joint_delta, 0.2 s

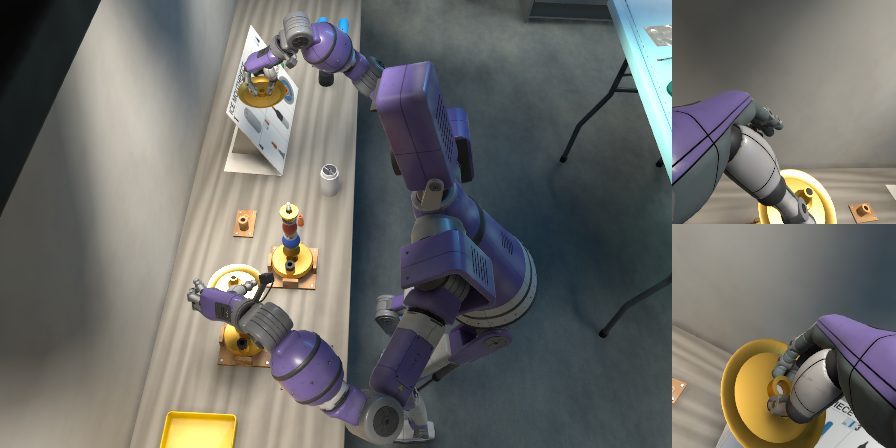R joints 99 63 -32 96 66 -102 23, 519 -388 391, 0 0 -100, 100 -9 0, 19, tips 15 29 124, 24 62 125, 6 64 125, -10 43 56. L joints 75 63 -15 108 91 -73 56, 518 230 403, 7 -76 -64, -100 -9 0, 96, tips 15 12 123, 21 -106 124, 4 -106 125, -13 -107 122. Torso joints 441. Base. Camera 269 879 1522, 2 -59 -81, -100 -5 2

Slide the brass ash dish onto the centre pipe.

R502499499502499497502486t502519494i498491497m500490496r500500500 L496502503499503501497500 B487531499
